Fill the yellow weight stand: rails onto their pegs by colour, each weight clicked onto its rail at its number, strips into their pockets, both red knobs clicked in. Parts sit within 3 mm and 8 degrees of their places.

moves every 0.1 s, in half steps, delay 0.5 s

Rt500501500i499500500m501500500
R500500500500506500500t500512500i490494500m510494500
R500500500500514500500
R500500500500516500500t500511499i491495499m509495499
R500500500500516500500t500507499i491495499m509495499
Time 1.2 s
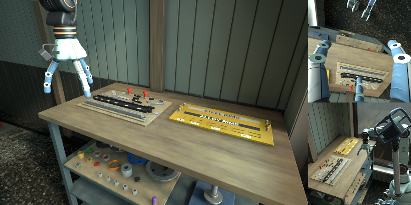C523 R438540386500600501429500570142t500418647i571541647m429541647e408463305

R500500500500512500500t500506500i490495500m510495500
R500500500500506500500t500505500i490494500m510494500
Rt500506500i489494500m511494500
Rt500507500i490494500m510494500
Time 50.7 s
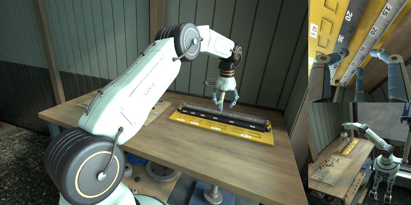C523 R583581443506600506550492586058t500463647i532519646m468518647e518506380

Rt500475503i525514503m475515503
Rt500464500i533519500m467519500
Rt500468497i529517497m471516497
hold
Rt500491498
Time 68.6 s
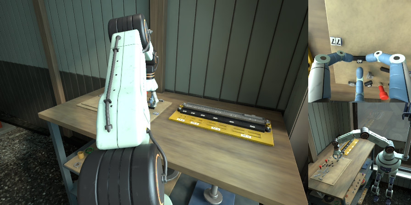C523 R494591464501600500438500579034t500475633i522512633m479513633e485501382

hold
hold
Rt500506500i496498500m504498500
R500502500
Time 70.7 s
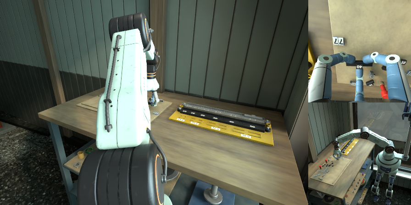C523 R497589463500600500439500579022t500480632i515508632m482511632e486501381

R610500451500504500500
R610500451500504500500
R613500451499504498500
R614500453499504498500
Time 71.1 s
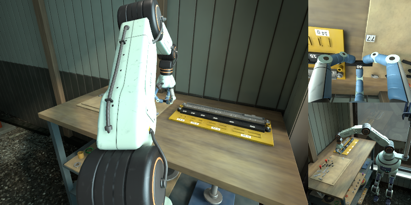C523 R518583454499600501441499581022t500480632i515508632m482511632e493494376

R610500454499504498500
R612500452499504498500
R612500452500504500500
R607502453
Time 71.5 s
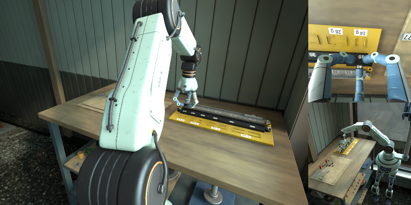C523 R543583443499600501443499582022t500480632i515508632m482510632e504491372

R598506457499502498500
R576514469499504498500
R549522479
R526520488
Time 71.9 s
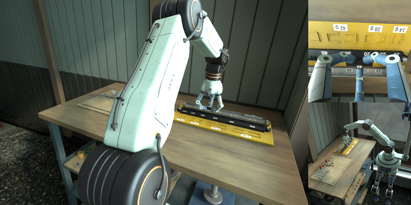C523 R568583433500600500446500584022t500480632i515508632m482510632e516492369

R509510496
hold
hold
hold
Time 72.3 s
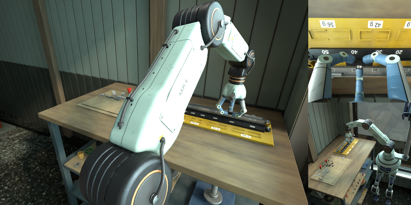C523 R588586425499600500448500585022t500480632i515508632m482510632e529496367

hold
R500510500500498497500
R500518503
R498520501
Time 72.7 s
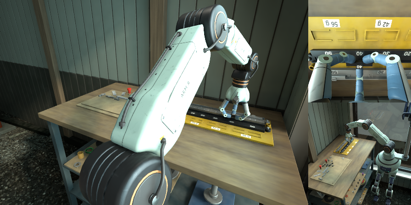C523 R590588424500600500448500585022t500480632i515508632m482510632e531498367

R500518500
hold
R500502500
hold
hold
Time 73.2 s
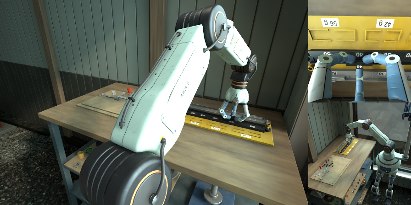C523 R590590424501600500447500585022t500480632i515508632m482510632e531498367

hold
Ri498500499m503498499
Rt500498500i502502500m501500500
Rt500496501i505504501m498501501
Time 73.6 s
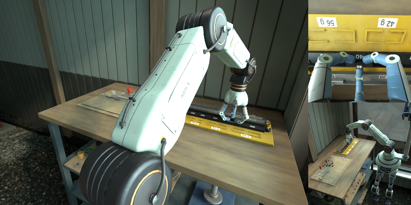C523 R590592425501600500447500585022t500481632i515508632m482511632e531499368

Rt500495501i506504501m497502500
Rt500496501i506504501m497502500
Ri503502500
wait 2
R500494500
R500480500
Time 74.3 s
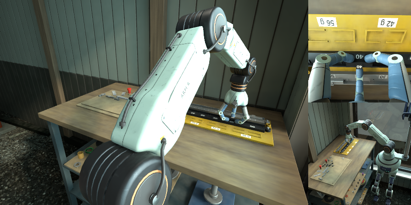C523 R590592425501600500447500585030t500477633i520511633m480512633e531499368

R502472503
R506474508
R506484508t500506500i496497500m504498500
R504496505
R501502502501500502500t500506500i496498500m504497500
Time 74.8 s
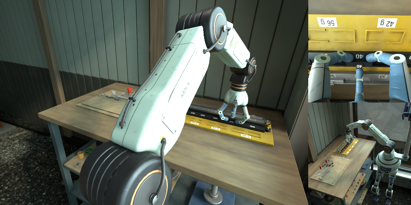C523 R590592425501600500447500585034t500475633i522513633m478513633e531499368

R500504500t500504500i495498500m504497500
R500504500t500503500i496498500m504497500
R500504500t500503500i496497500m504498500
R500504500t500504500i496497500m505498500
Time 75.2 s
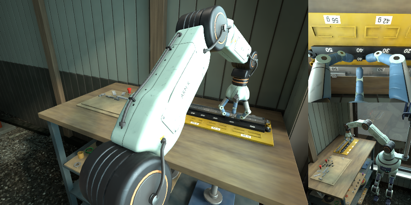C523 R590586426501600500447501585033t500476633i521512633m479512633e531498367

R500504500t500504500i496497500m504498500
R500504500t500504500i495498500m504498500
R500504500t500505500i495498500m504497500
R500506500t500505500i495498500m504497500
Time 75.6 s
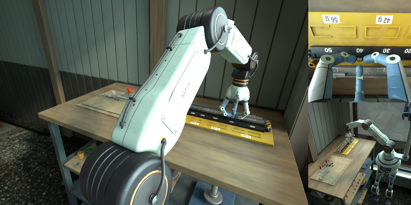C523 R591587426500600501447500585019t500483633i515509633m484509633e532499367

R500510500t500505500i495497500m504497500
R500514500t500505500i495497500m505498500
R500520500t500504500m505498500
R500526500t500503498i496497497m504498497
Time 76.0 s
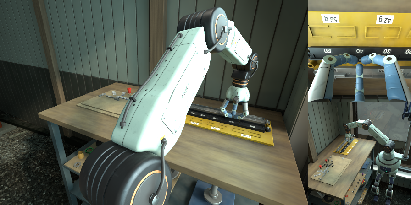C523 R591588426500600500447500585009t500488633i511506633m489507633e532499367

R500534500t500505496i493495494m507496494
R500538500t500507495i490493492m510494492
R500538500
R500538500i492494496
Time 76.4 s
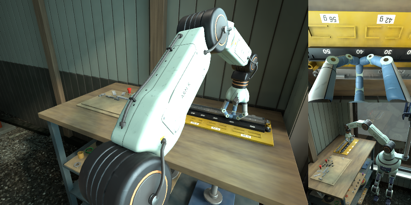C523 R591589426501600501447500585000t500492633i507504633m492504633e532499368

Rm509495496
hold
hold
R497516500
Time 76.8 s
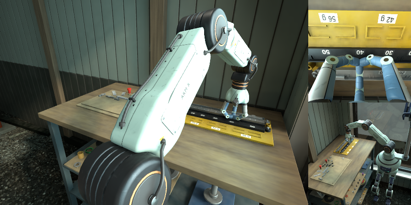C523 R591590426501600501447499585000t500494630i505504630m493504630e532500368

R494494502
R476468515500502500500m509495495
R453446530503502498500
R424458546506502495500t500501498i497498497m504498496
R407482559508504494500t500492500i506503500m495504499
R399496565508504494500t500486501i512507501m489507500
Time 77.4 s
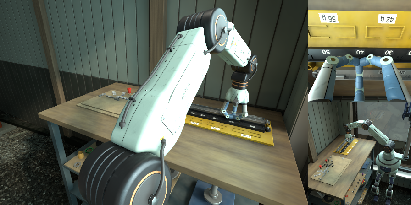C523 R591590426501600501447500585000t500493631i505503631m493503631e532500368

R396498564508504494500t500487501i512507501m489507501
R396500564510504493500i509505501
R399500565511504494500
R399500565511504494500m498501500
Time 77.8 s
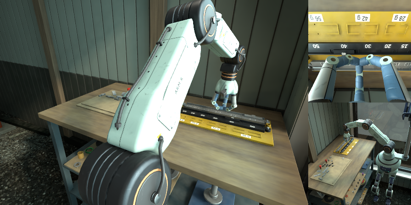C523 R578582434503600504448498586000t500493632i506503632m493503632e524495368

R398502563511504494500
R396502564509504496500
R399500565509504496500
R399500565511504494500
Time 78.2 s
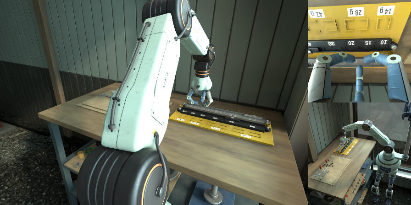C523 R555581448509599511451495587025t500479633i517510632m483510633e510491370

R398500563511504494500
R398502563511504494500
R400504564511504494500
R407512559509504496500
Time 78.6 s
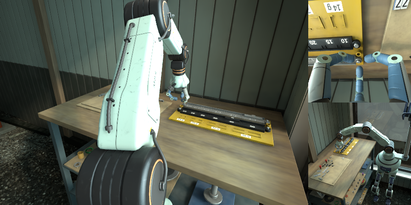C523 R535582461513598517453491588027t500478633i518511633m481511633e498492374

R422524550508502497500
R449534532506500498500
R476536515504500499500
R492522506
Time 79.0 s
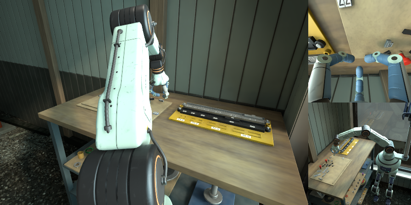C523 R509581477519595524456486589027t500478633i518511633m481511633e488496378

R498508501
hold
hold
hold
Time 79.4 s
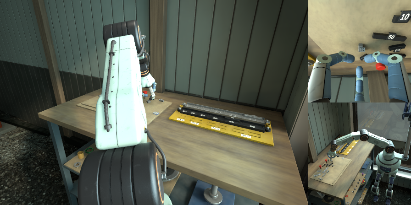C523 R495587486521593529457483589027t500478633i518511633m481511633e480505384

hold
hold
R499514498500502500500
R499528498500504500500
R499530498
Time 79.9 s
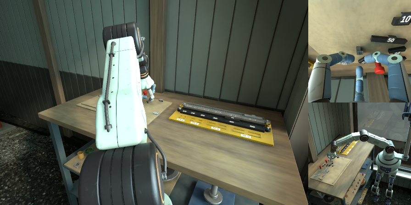C523 R494589486521593529457482589027t500478633i518511633m481511633e480506385

R500522500
hold
R500504500
hold
hold
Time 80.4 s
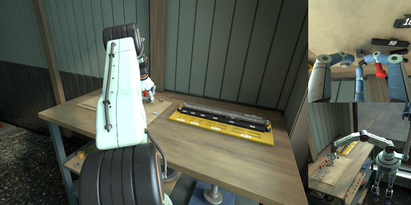C523 R494592486522593529459482589027t500478633i518511633m481511633e479507385

R500502500
Rt500505501i496498501m504498500
hold
Rt500505500m504498500
Rt500499500m504497500
Ri500499499m504497500
Rm504497500
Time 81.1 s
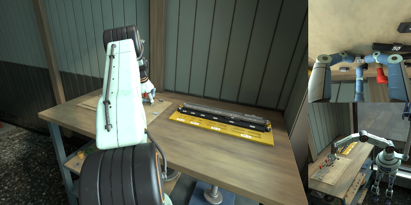C523 R494595486522593529459482589026t500479632i518511632m481511633e479508386

Rm505498500
Rm505498500
Rm505498500
Rm505497500
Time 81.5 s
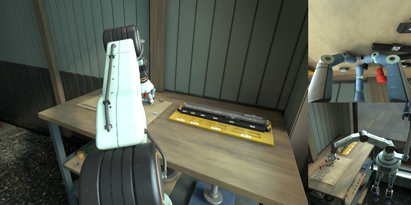C523 R494595486522593529459482589019t500483633i515510633m485508633e479508386

Rt500501499i499499499m501499498
Rt500503499i497498498m502499497
R500498500m502499497
R500480500t500502499
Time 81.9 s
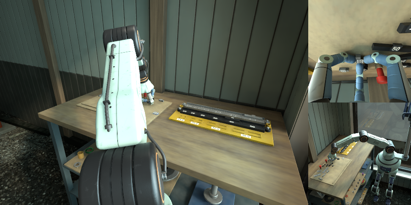C523 R494595486522593529459482589015t500482632i515510632m491506633e479508386

R504462499501504502500i498498499m501499499
R526452491499518506500m500499500
R550452483498534507500
R571470478498550507500
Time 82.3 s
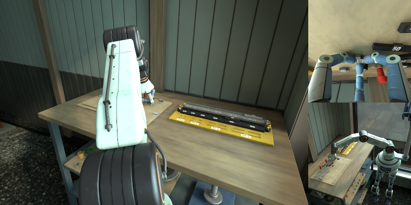C523 R494595486522593529459482589014t500482632i515509632m493505632e479508386

R584488473498560507500
R589498472496562505500
R589500472497564502500
R592500469497566500500
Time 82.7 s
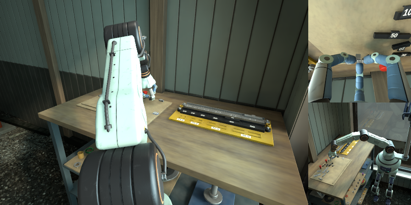C523 R498587484522594526468481593012t500482632i515509632m493504631e481506384

R589500469499564498500m500501501
R591500468499564496500
R587500470500562493500
R583504474501558492500m501499499
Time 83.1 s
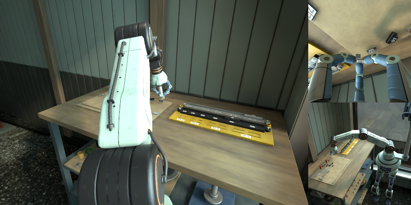C523 R514584479526595515507482598012t500482632i515509632m493504631e488506385

R571506478503550490500
R554510482501538492500
R535514487501524494500
R515510494500512497500
